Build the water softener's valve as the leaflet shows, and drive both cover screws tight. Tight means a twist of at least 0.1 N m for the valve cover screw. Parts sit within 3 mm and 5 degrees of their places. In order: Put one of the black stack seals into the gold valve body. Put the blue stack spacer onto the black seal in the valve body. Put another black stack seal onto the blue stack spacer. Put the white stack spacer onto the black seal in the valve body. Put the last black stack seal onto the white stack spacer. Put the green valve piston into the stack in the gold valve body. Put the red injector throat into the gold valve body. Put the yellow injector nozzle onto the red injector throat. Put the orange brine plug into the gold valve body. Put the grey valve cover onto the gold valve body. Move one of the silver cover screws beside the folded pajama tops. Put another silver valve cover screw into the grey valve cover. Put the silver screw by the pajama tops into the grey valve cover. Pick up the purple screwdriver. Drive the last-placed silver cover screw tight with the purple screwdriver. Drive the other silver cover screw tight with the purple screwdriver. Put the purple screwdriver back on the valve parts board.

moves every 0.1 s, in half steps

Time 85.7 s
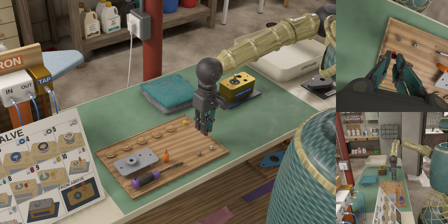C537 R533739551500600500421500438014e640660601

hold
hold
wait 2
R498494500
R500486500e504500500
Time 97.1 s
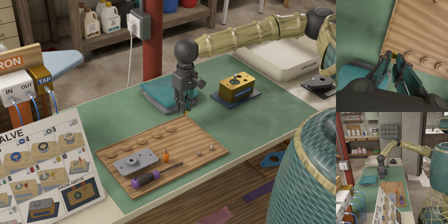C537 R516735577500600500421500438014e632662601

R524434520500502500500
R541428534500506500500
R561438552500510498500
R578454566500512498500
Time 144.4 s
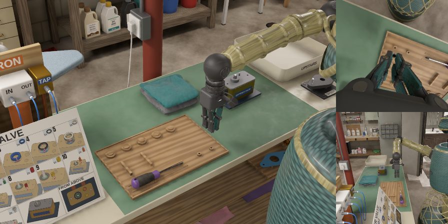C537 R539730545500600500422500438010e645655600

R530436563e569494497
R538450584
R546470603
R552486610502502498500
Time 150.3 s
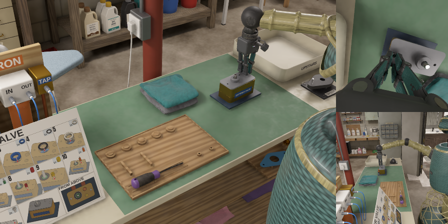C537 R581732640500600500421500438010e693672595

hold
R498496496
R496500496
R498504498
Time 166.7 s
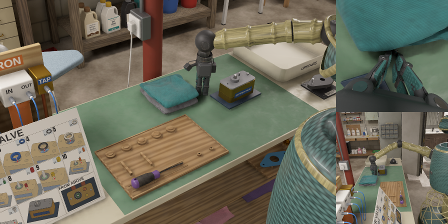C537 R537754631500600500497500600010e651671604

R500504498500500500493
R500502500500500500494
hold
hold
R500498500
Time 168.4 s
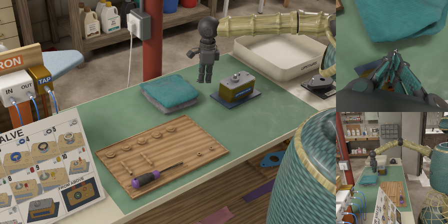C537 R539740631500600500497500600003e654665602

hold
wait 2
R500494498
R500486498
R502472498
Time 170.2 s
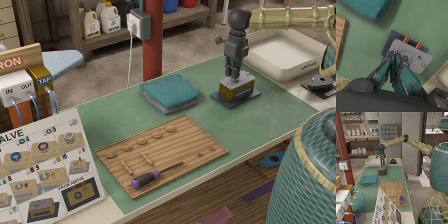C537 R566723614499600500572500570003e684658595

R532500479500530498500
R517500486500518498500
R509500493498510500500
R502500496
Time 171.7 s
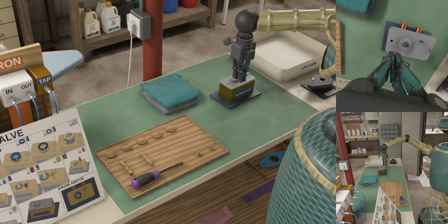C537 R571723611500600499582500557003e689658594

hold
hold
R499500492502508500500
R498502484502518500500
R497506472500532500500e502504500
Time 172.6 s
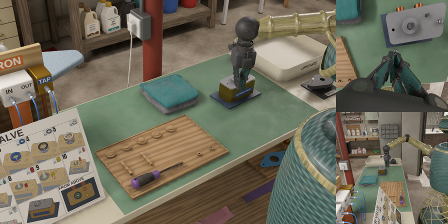C537 R570726599500600500599500516003e689657593

R495518447500564500500
R497526451500566500500
R496534455500564502500e494504503
R496546461500564502500e491508505
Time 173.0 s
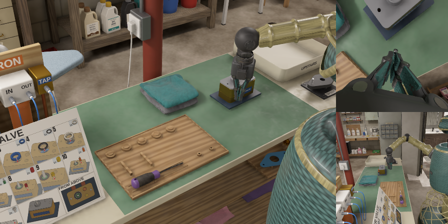C537 R569732589500600501595500468003e687656593

R497558468498564502500e487510507
R497566474498560500500e485514511
R498568480500556500500
R497558486502544500500
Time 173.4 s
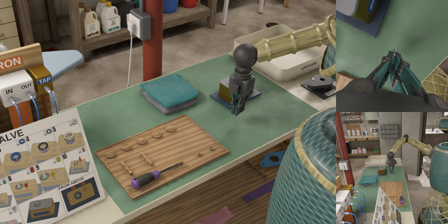C537 R568745583500600500572500430003e684658595

R499544490500530500500
R499530494500518502500
R500520498
R500514498500502500500
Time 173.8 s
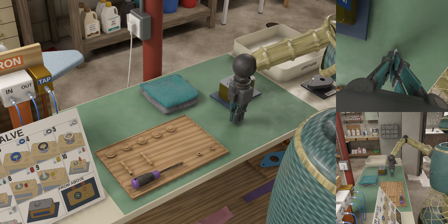C537 R568753582500600500560500420003e682660596

R500508500
R500504500
hold
hold
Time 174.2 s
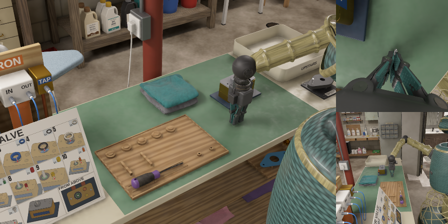C537 R568754582500600500560500420003e682660597

hold
R498502498
hold
R500502500
hold
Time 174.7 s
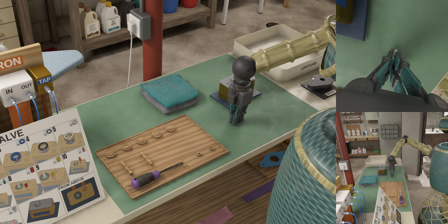C537 R568755582500600500560500420003e682661597

hold
hold
R498502498
R498504498
hold
R500504500
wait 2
R500504500500500500510
hold
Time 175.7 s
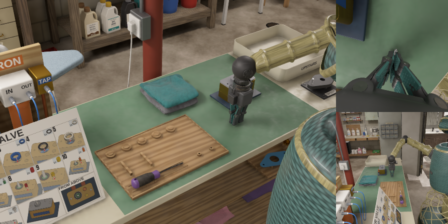C537 R568755582500600500560500420003e682661597

hold
hold
R500502498
R502494498
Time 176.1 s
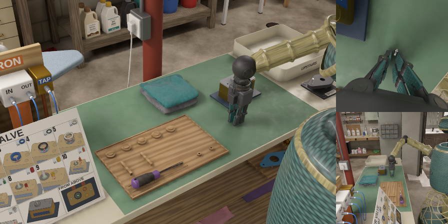C537 R568755582500600500560500420016e682661597

R502484498500494500514
R502474500500482500500
R504476502500464498500
R506484505500446498500e510508499
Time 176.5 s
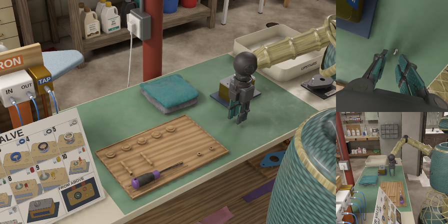C537 R569751582500600500567500426030e683659596

R506490505500434500500
R508492505500426500500
R508492505500424500500
R508492505500424500500
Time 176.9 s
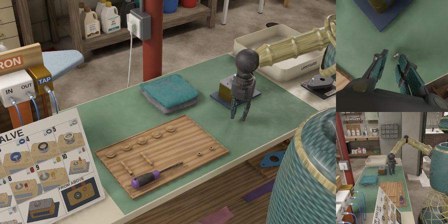C537 R570749584500600500597500474030e686661595

R508492505500422500500
R507492507500422500500e512510497
R507492507500422498500e512512499
R508494505500424498500
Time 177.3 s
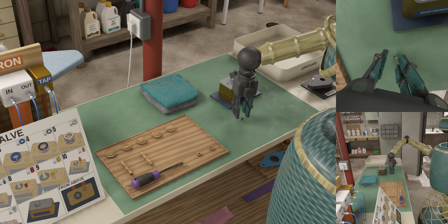C537 R572747585500600500597500524030e689663595

R508496505500422500500
R510496505500422500500
R510496505500422500500
R508498505500424500500e508514499
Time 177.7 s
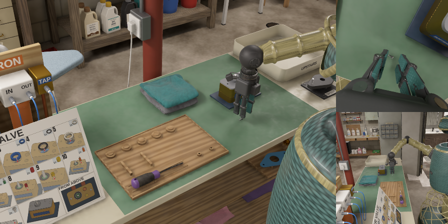C537 R574746586500600500568500573030e691664594

R508498505500424498500
R507498507500422498500
R507498507500422500500
R510498505500424500500
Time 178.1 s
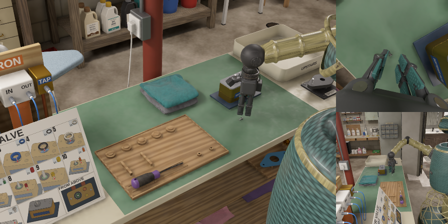C537 R576746588500600500510500599030e694665594

R510498505500426500500
R508500505500428500500e512512497
R506500505500434498500e510510499
R506500503500446498500
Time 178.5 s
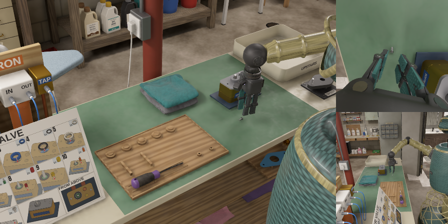C537 R577746589500600500464500593030e696667593

R504498502500460500500
R502500500500474500500
R500500500500486500500
hold
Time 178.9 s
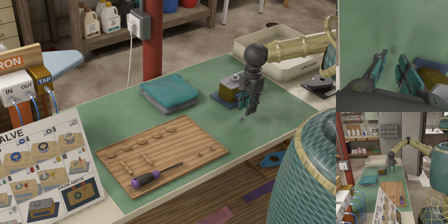C537 R578746589500600500440500580030e697667593

hold
hold
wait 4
R500506500500500500491
R502514500
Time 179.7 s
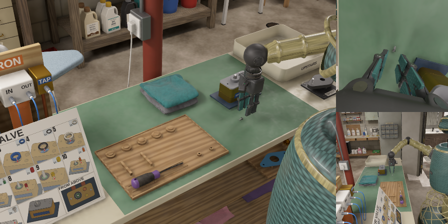C537 R578747589500600500440500580025e697668593

R502522500500502500500
R500526498
R500526498
R500524498
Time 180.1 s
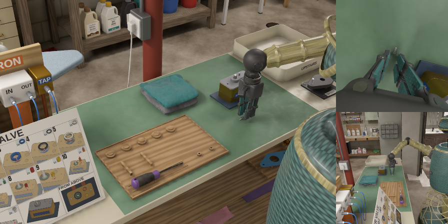C537 R579752589500600500441500580021e696669594

R500518500
R500512500
hold
hold
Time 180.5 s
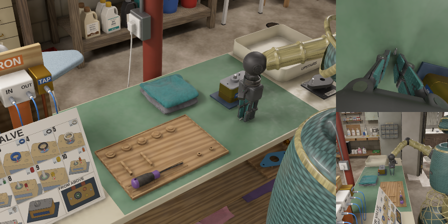C537 R579754590500600500441500580021e696670594

R498500498500500500486
hold
hold
hold
R500498500
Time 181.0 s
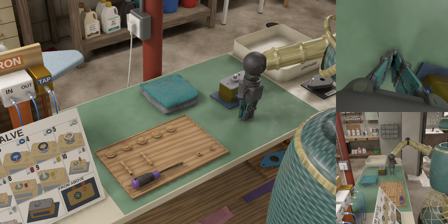C537 R579755589500600500441500580010e696670594

R500494500500500500496
R500486500
R500476498
R500468498
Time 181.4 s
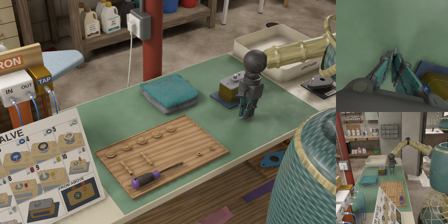C537 R579752589500600500441500580010e696669593

R498466500e502498498
R498468500e502496498
R500476500e500496498
R500482500e498496498
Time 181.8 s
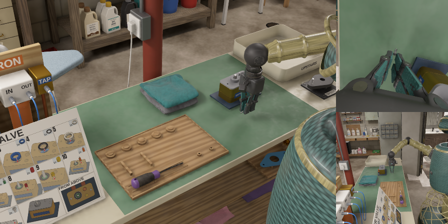C537 R579745589500600500441500580010e697668593

hold
hold
hold
hold
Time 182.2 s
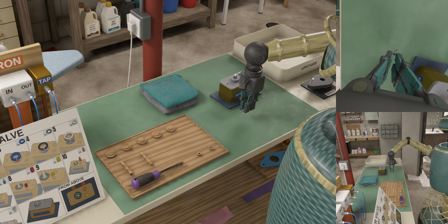C537 R579745590500600500441500580010e697668593

R498496500502500498500
R498490502504496496500
R496478504507492493500
R493466505511488489500
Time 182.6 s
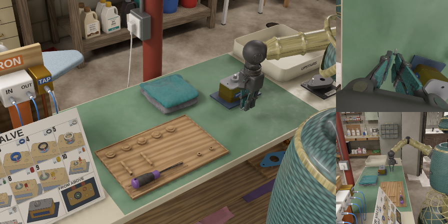C537 R578741590503600504437499578010e695666593

R489454511516482483500
R485446515520478478500
R482442518524476476500
R480442520526474476500
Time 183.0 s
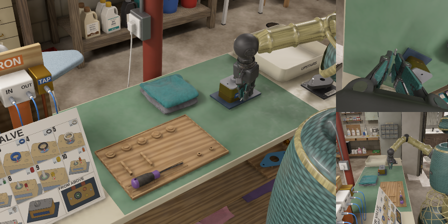C537 R575730594516596521425498566010e685656594

R480450524528472477500
R479460530528472479500
R477470534530474481500e454470502
R476478538532472483500
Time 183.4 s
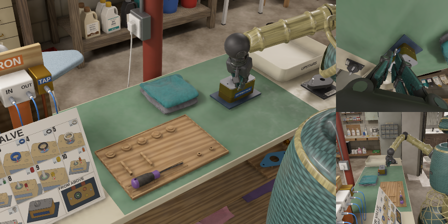C537 R571722601523586544413498549010e674647594

R476488540532472485500
R476492540531472487500
R476496540531472487500
R478500538527474489500
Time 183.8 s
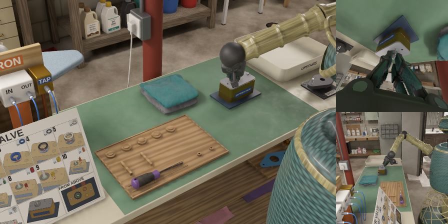C537 R566721609520572567405499530010e666643594

R483506532523480492500
R485510529519484494500
R487516527511490495500e489510507
R490520525506494497500
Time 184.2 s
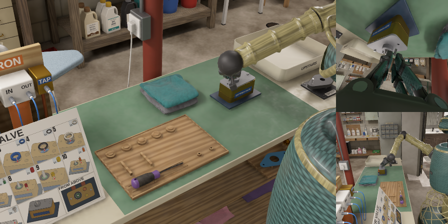C537 R563723616516563576402500521010e663643595

R494520522
R494518516
R495512510
R497506506
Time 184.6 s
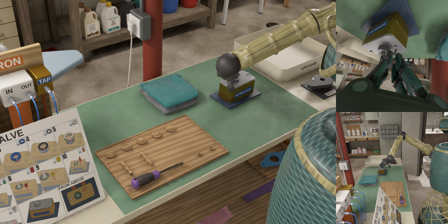C537 R561727619516562577402500520010e661645596

R500502502
hold
hold
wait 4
R498500498506500501500
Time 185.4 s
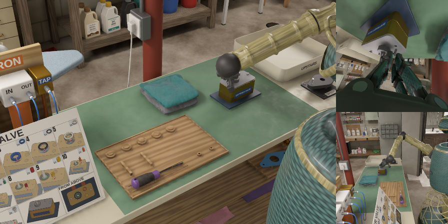C537 R562727619516562577402500520010e661645596

R498500496512500499500
R499500494518500496500
R499500492525500494500
R499502490529500493500
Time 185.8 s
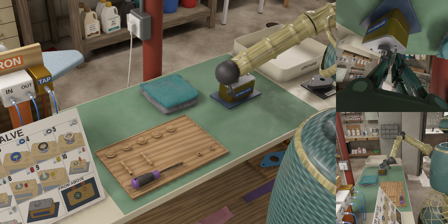C537 R561727619516554583402500520010e656644596

R499502490529500493500e442480494
R499504492527500495500e431462485
R499502492525500494500e428458481
R499500492520500496500e437466482
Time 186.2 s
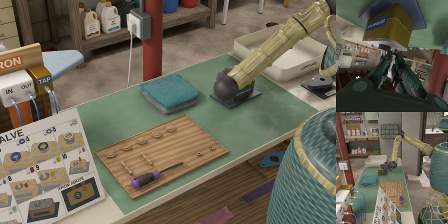C537 R562728617518532593402500519010e642637593

R499502494514500497500e453478487
hold
hold
hold
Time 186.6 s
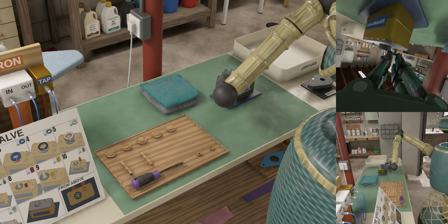C537 R562728616519526595402500519010e636635591

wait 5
R500500500
hold
R502500500
hold
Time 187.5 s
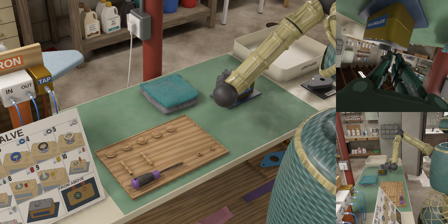C537 R562728617519526595402500519010e636635591

R500500500
hold
hold
R500500500e489488493
R502500502e483478486
